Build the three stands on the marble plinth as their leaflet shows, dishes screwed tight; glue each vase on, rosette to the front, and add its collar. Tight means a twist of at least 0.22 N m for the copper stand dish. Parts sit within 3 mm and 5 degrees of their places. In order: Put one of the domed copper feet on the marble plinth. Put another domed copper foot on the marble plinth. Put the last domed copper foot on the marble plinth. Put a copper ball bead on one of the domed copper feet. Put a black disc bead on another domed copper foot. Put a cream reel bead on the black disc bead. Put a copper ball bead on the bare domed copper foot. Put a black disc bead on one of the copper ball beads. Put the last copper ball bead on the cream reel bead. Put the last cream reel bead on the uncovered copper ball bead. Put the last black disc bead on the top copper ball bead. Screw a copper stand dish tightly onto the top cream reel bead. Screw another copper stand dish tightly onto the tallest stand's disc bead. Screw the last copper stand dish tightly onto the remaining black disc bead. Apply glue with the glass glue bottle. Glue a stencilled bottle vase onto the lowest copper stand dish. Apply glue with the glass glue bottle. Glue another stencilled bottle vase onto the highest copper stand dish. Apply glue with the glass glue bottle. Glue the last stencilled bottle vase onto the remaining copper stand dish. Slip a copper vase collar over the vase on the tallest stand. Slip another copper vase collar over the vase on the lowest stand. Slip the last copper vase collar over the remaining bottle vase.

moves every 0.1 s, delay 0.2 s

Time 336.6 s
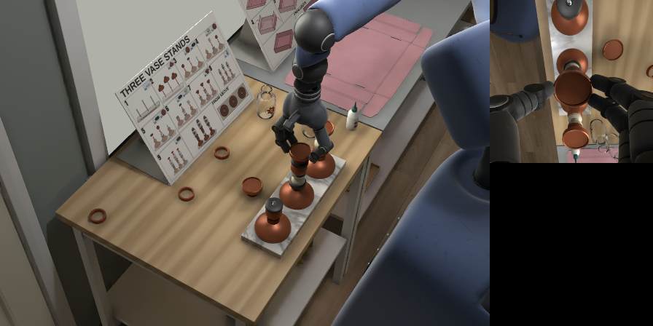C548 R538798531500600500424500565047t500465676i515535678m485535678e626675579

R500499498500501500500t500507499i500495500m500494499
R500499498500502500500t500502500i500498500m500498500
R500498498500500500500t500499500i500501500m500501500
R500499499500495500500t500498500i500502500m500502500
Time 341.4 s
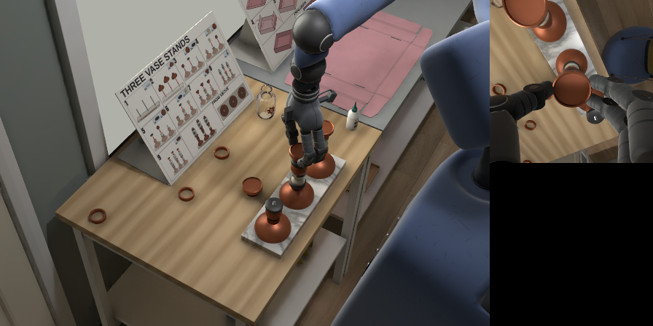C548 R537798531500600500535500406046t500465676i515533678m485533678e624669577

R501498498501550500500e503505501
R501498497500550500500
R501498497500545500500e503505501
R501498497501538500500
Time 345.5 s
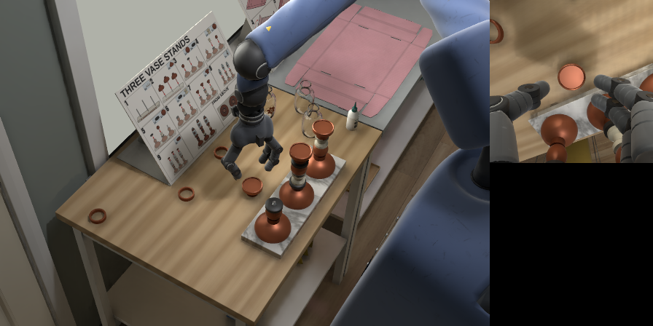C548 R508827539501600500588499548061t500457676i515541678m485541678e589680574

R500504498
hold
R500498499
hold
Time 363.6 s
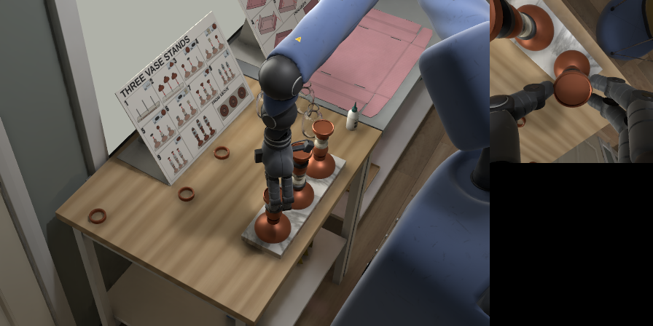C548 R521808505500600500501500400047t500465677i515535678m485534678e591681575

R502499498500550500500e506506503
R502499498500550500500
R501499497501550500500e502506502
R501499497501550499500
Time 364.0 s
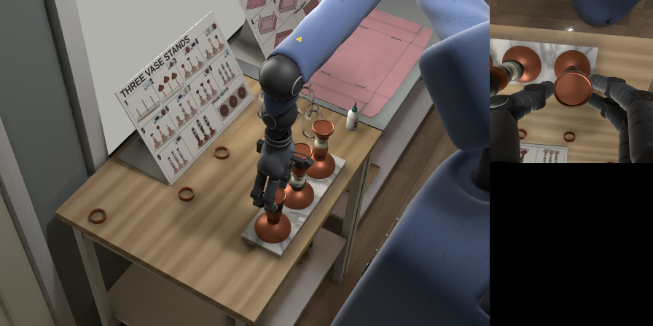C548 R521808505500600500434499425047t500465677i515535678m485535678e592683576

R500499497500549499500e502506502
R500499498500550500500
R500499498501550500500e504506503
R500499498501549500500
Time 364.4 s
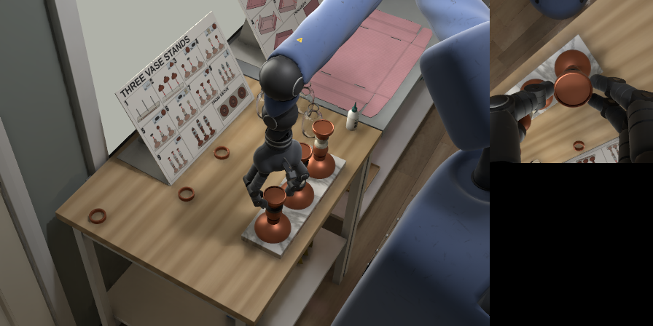C548 R521808504500600499401500487047t500465677i515535678m485535678e592685576

R500499498500533499500
R500499498500514500500
R500499498500503500500
hold
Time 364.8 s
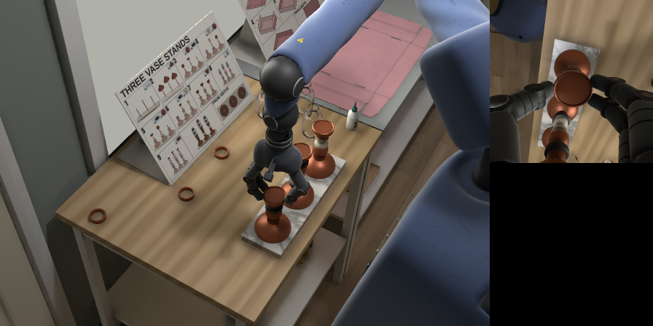C548 R521808504500600500410500543047t500465677i515535678m485535678e592687576

Rt500508498m500493499e501499500
R500499499500501500500t500503499i500497499m500497499e502493499
R500499499500502500500t500499500i500501500m500501500e500490497
R500499498t500498500i500502500m500502500e501489498
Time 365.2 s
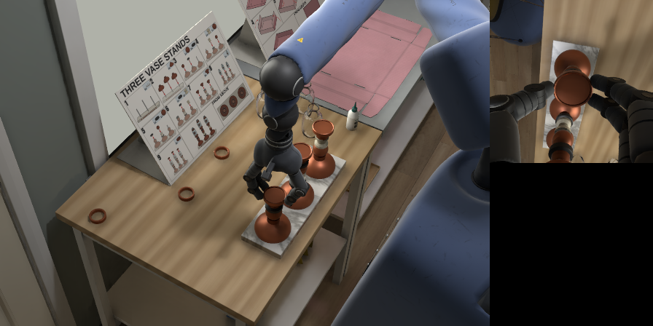C548 R521808504500600500410500544047t500465677i515535678m485535678e591685576

R500499498500497500500t500497500i500503500m500503500e499489497
R500499499500482500500t500496500i500504500m500504500e501491498
R500499499500463500500t500497500
R500499500500453500500t500498500i500501500e503496500
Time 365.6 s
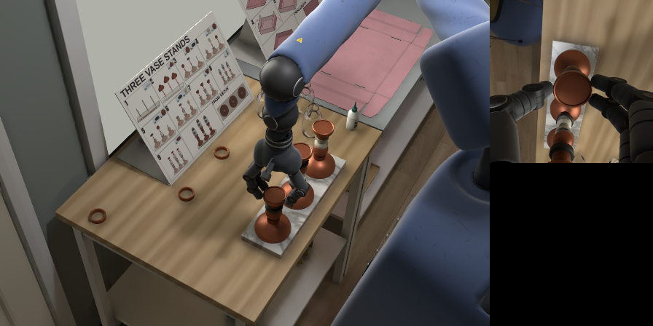C548 R521808504500600500410500544052t500462677i515537678m485537678e590681575

R500499499500450500500
R500498499500450500500e501496499
R500499499500450500500e501496499
R500499499500450500500
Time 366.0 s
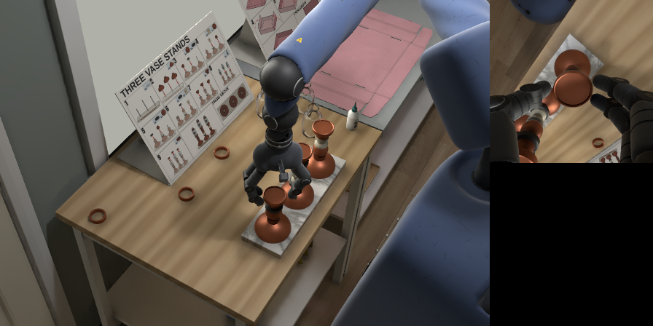C548 R521808504500600500401500484058t500459677i515540678m485540678e590679574

R500499499500450500500e502495499
R500498499500450500500
R499498499500451500500
R499499499499451500500
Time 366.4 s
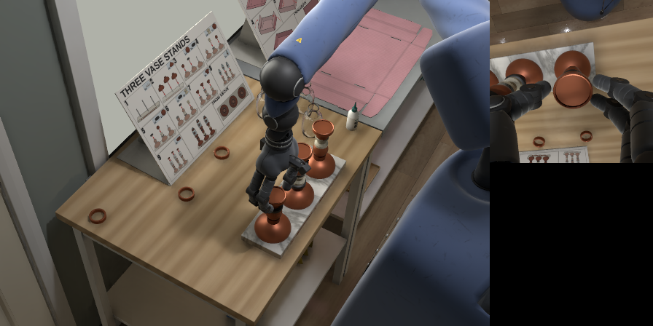C548 R522808505500600500444500417058t500459677i515539678m485540678e589675573

R499499499500452500500
R499499499500452500500
R499499498500451500500
R499499498500450500500
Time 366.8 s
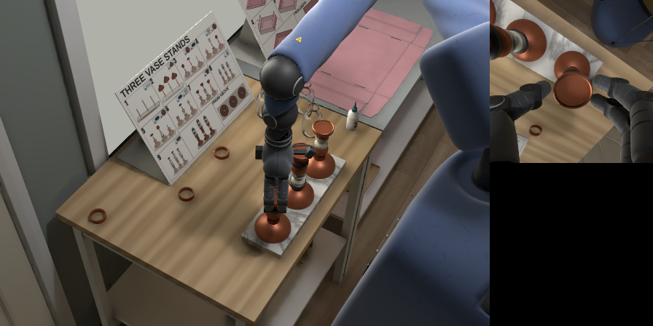C548 R521808505500600500512500401058t500459677i515539678m485540678e589675573

R499499498500450500500e499497499
R500499498500450500500
R500499498500450500500e501493499
R500499498500450500500
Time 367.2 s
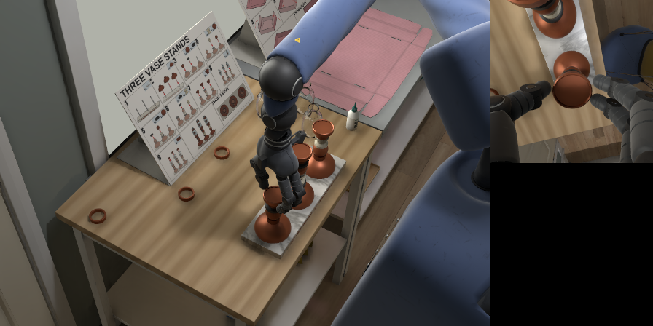C548 R521808505500600500575500433058t500459677i515539678m485540678e588674572

R499498498500450500500e501494499
R500498498499450500500
R500499498499450500500e501496499
R500499498500450500500
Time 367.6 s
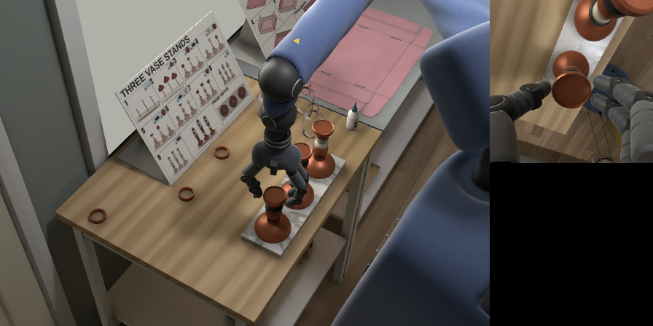C548 R521808504500600500600500500058t500459677i515539678m485540678e587671571

R500499498500450500500e499494498
R500499498499451500500
R500498498499450500500e502495499
R501498498500450501500
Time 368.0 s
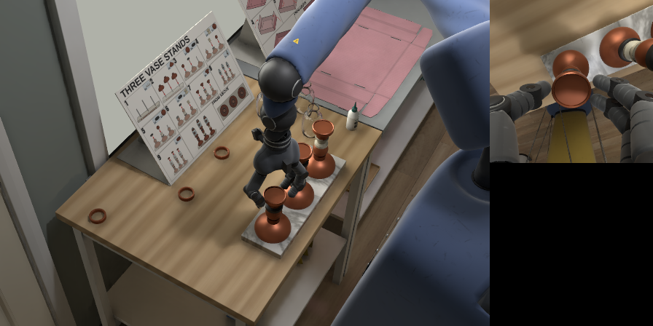C548 R521808504500600500575500567058t500459677i515539678m485540678e586668570

R501499498500450501500e501494498
R501499498499450500500
R500499499500450500500e501494498
R500499499500451500500
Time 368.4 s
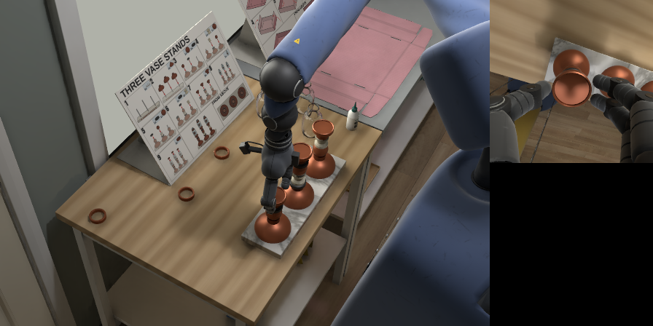C548 R521808504500600500511500599058t500459677i515539678m485540678e586665569

R501499499500451500500e500494498
R501498498499461500500
R500498498500480500500
hold
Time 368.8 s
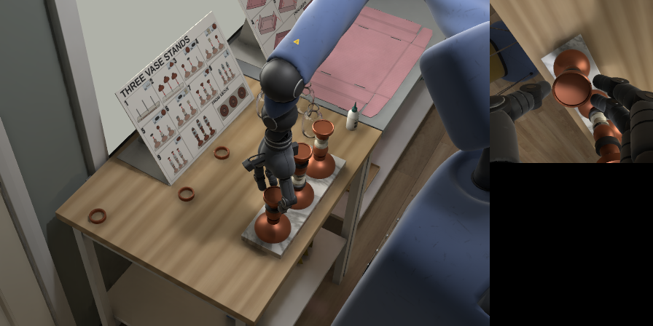C548 R521808504500600500444500583058t500459677i515539678m485540678e585662568

hold
R500499499500499500500t500504500i500496500m500496500
R500499499500498500500t500505500i500495500m500495500
Rt500505500i500495500m500495500
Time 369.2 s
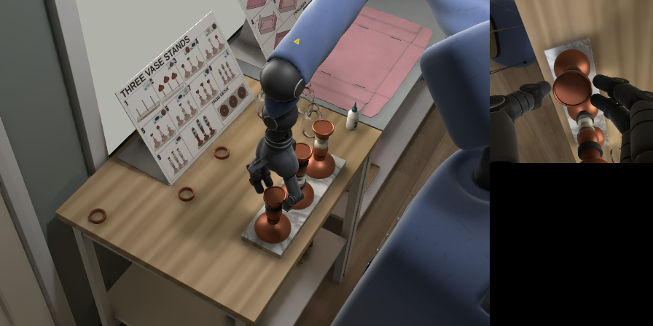C548 R521808504500600500436500577058t500459677i515539678m485540678e585662567

R500499499500505500500t500505500i500495500m500495500
R500499499500522500500t500500499i500501500m500495500
R499499499500539500500t500503499i500498499m500498499e503506502
R499499498501548499500t500507498i500496499m500497499
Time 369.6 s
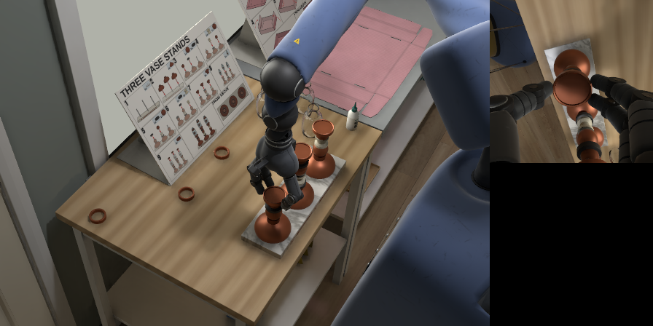C548 R521808504500600500439500580049t500463677i515535678m485535678e586663568

R499499498501550500500t500511498i500492499m500495499
R499499499501551500500t500512498m500494499
R499499500501550500500e504507504
R499499500501550500500
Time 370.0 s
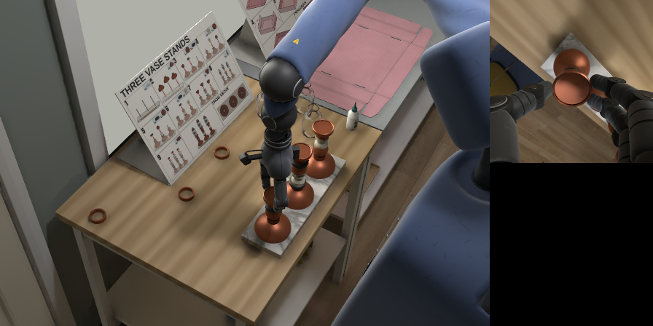C548 R521808504500600500494500600048t500464676i515535678m485534678e585665569

R499499500501550500500
R499499500501550500500i500493498e505508505
R499499501501550500500
R499499501501550500500e504506503
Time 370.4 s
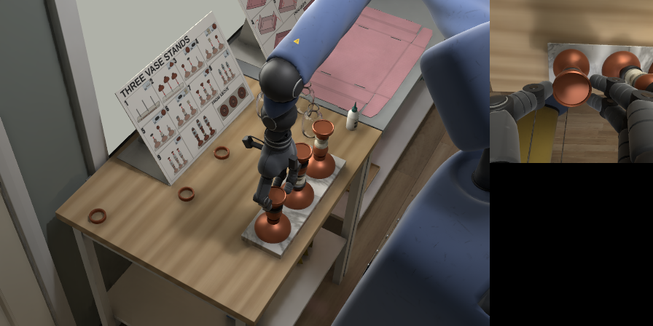C548 R521808504500600500569500572048t500464677i515534678m485533678e587669570

R500499501501550500500
R500499501501550500500e504506503
R500499501501550500500
R501499501501550499500
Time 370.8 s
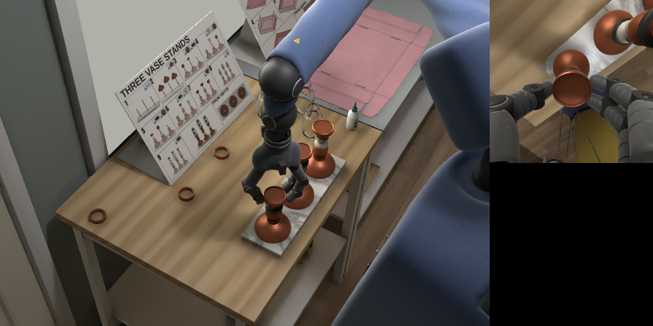C548 R521808504500600499600500508047t500464677i515534678m485533678e588671571

R501499501501550499500e504507504
R501499501501550500500
R502499501501550500500e505506503
R502499501501550499500
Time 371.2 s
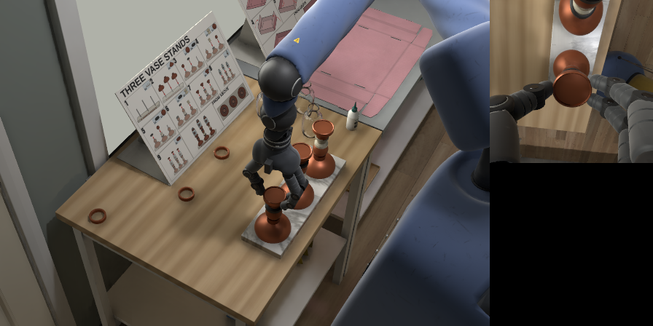C548 R520808504500600500580500440047t500464677i515535678m485534678e589674573

R502499500501550499500e503507503
R502499500501550500500
R503499499501550500500e506506504
R503499499500550499500
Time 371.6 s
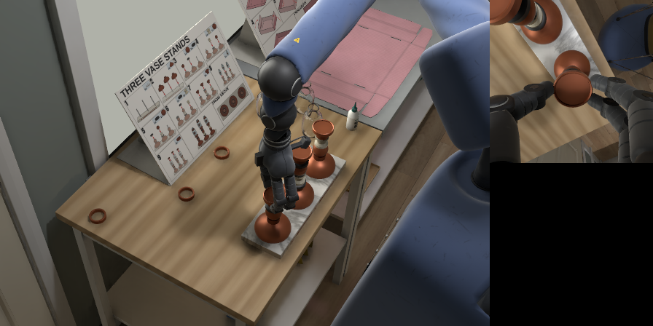C548 R521808505500600500520500402047t500465677i515535678m485534678e589677574

R502499499500550499500e503505502
R502499498501550499500
R502499498501550500500i500491498m500492498
R501499498501550500500e504507503
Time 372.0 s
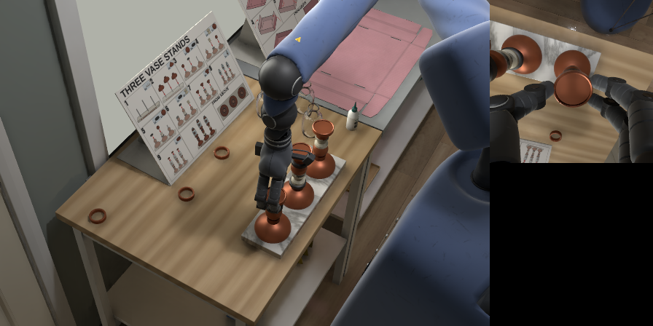C548 R521808505500600499450500414047t500465677i515536678m485535678e590679574

R501499498501550500500
R501499497500550499500e503506502
R500499497500550499500
R500499498500549500500e504507502
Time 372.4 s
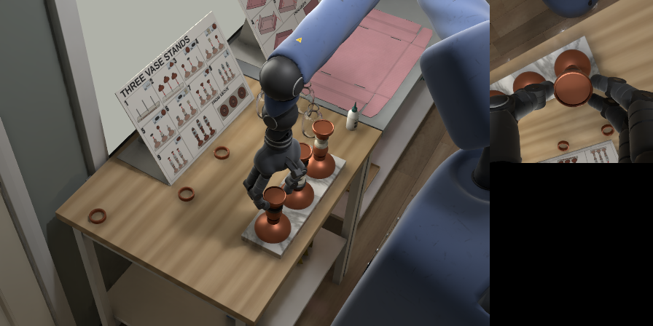C548 R521808505500600500405500469047t500465677i515535678m485535678e591681575

R500499498501548500500
R500499498501534500500
hold
R500499498500503500500
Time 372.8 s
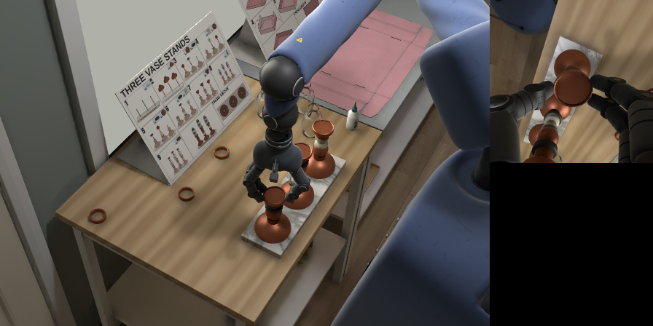C548 R521808504500600500407500537047t500465677i515535678m485534678e591684575

hold
hold
R500499499500501500500t500508498i500493499m500494499
R500499499500502500500t500503499i500497499m500497499
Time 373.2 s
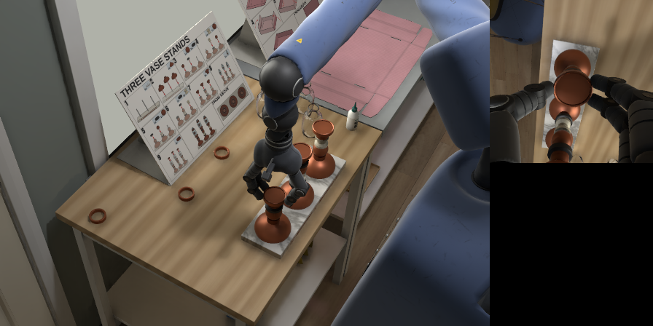C548 R521808504500600500410500543047t500465677i515535678m485534678e591684576

R500499499500501500500t500499500i500501500m500501500
R500499498500495500500t500498500i500502500m500502500
R500499499500478500500t500497500i500503500m500503500e501497499
R500499499500461500500t500497500i500504500m500504500
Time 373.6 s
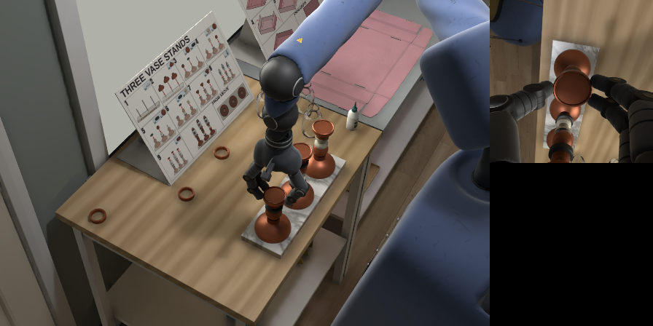C548 R521808504500600500410500543050t500463677i515536678m485535678e591684576

R500499499500452500500t500496500i500503500m500503500e501494499
R500499498500450500500t500498500i500501500
R499498499500450500500
R500499499500450500500e503495500
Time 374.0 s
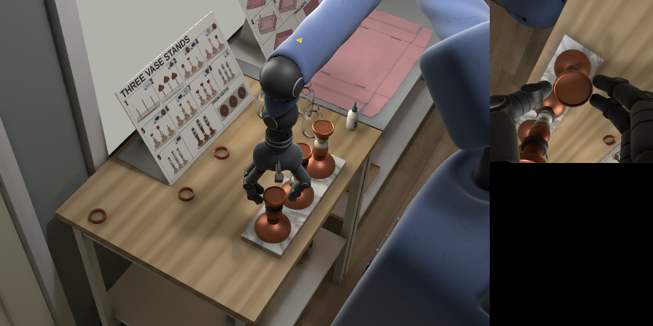C548 R522809505500600500401500489057t500459677i515540678m485539678e590681575

R500499500500450500500
R500499499500450500500
R499498499500450500500e501496499
R499499499500450500500
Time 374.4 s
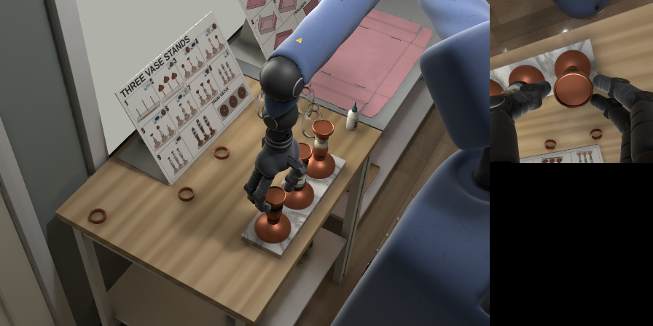C548 R521809505500600500433500426058t500459677i515540678m485539678e590679574

R499499499500450500500e501494499
R500499498500450500500
R499498499500451500500e501495499
R499499498500450500500
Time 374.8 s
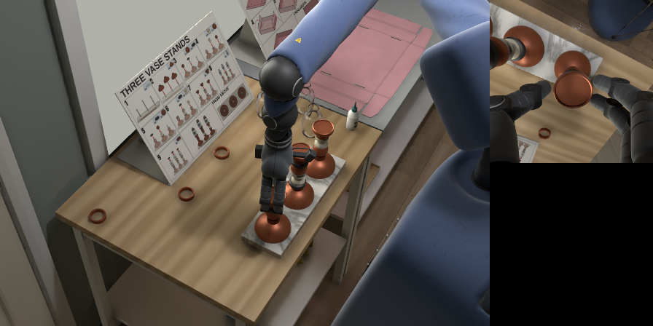C548 R521809505500600500500500400058t500459677i515540678m485539678e589677573

R499499498500450500500e500495499
R500499498499450500500
R499498498500450500500e501494499
R500499498500451500500
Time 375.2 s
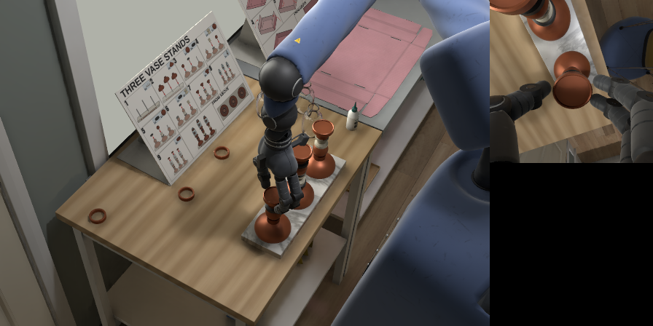C548 R521809505500600500566500425058t500459677i515540678m485539678e589674573

R499499498500450500500e499494498
R499499498500450500500
R500498498500450500500e501494499
R501499498499450500500
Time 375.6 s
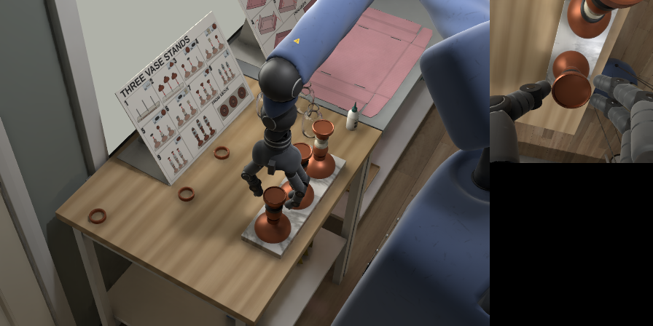C548 R521809505500600500598500479058t500459677i515540678m485539678e587672572

R500499498499450500500e502495499
R500499498500451500500
R500498498500451500500
R501499498500450500500e501495499
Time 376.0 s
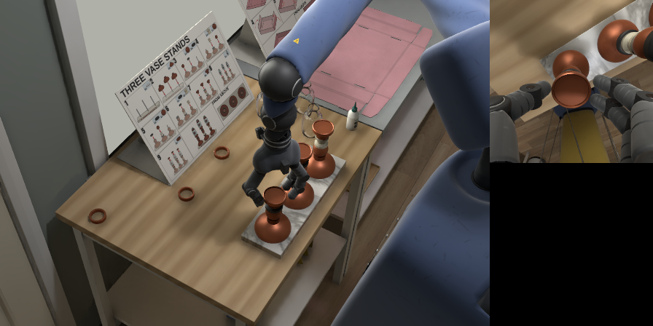C548 R521809504500600500582500557058t500459677i515540678m485539678e586669570

R501499499499450500500
R501499498499450500500e501494498
R500499498499450500500
R500498498500450500500
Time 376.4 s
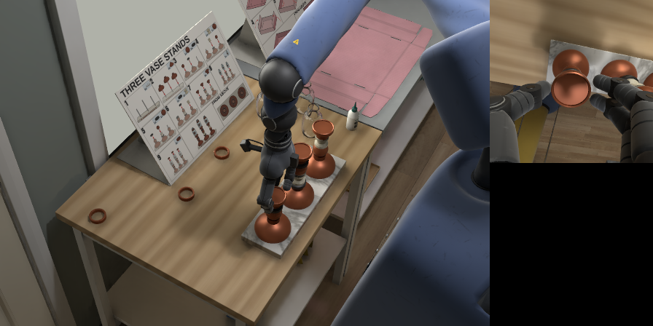C548 R521809504500600500533500595058t500459677i515540678m485539678e586667569

R501498499500450500500e501494498
R501499499500452500500
R500499499500467500500
R500499498500486500500
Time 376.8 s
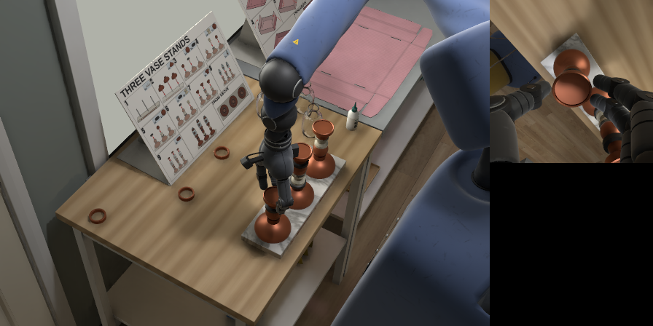C548 R521808504500600500453500588058t500459677i515540678m485539678e585663568

R500499498500497500500
hold
Rt500503500i500498500m500498500
R500498499500499500500t500505500i500496500m500495500
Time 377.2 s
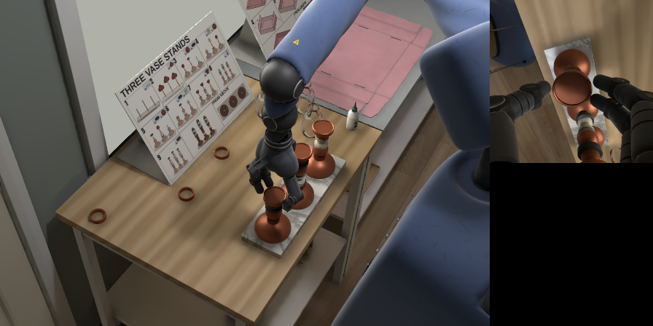C548 R521809504500600500436500577058t500459677i515540678m485539678e585663568

R500498499500498500500t500505500i500496500
Rt500506499i500496500m500495500
R500499498500503500500t500500499i500496500m500496500
R499499498500519500500t500502499i500499500m500499500e503502502
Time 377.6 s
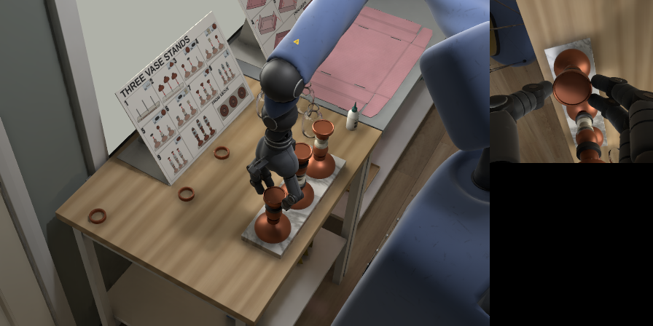C548 R521808504500600500434500575050t500463677i515536678m485535678e585663568

R499499498500537500500t500506498i500497499m500497499
R499499498500547500500t500511498i500494499m500494499
R499499499501549500500t500512498m500493499e504508505
R499499499501550500500i500494499
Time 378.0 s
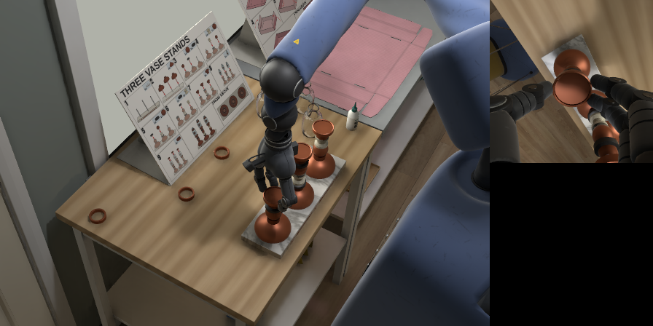C548 R521808504500600499473501596048t500464676i515536678m485534678e586665569

R499499499501550500500i500494499e504506504
R499499500500550500500t500510498
R499499500501550500500e505507505
R499499500501550500500
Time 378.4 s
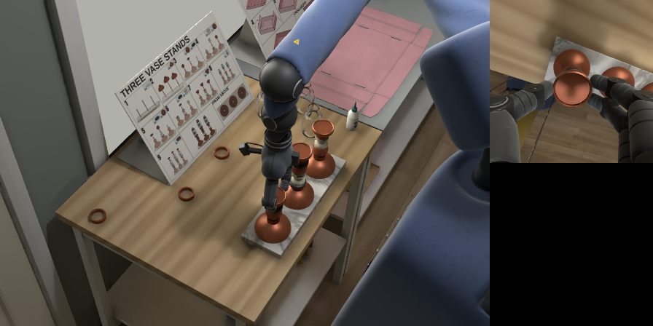C548 R521808504500600499544501590048t500464677i515535678m485534678e586667570

R499499500501550500500e503506503
R500499501501550500500
R500499501501550500500
R500499501501550499500e505507505
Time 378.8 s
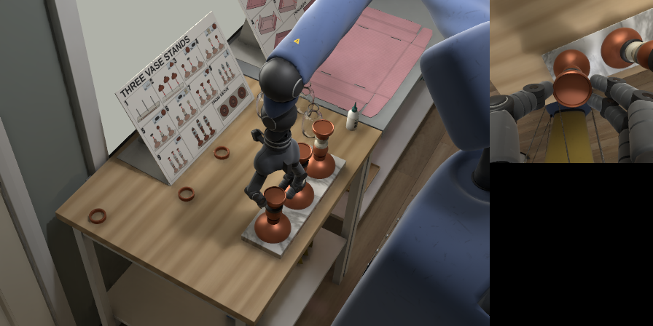C548 R521808504500600499592500538048t500464677i515535678m485534678e587670571

R501499501500550499500
R501499501501550500500e504506503
R501499501501550500500
R501499500501550499500e503506503
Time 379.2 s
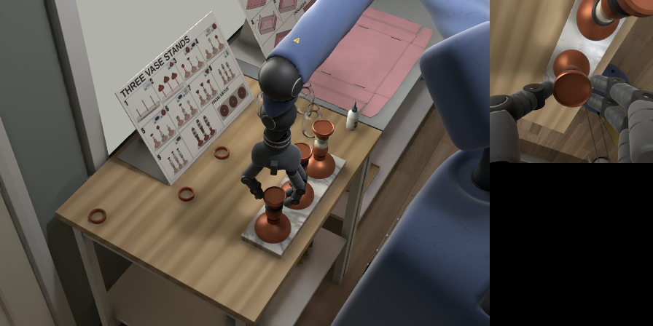C548 R521808504500600499594500467048t500464677i515535678m485534678e588673572

R502499500501550499500
R502499500501550499500e504506503
R502499500501550499500
R502499499501550500500e505507504
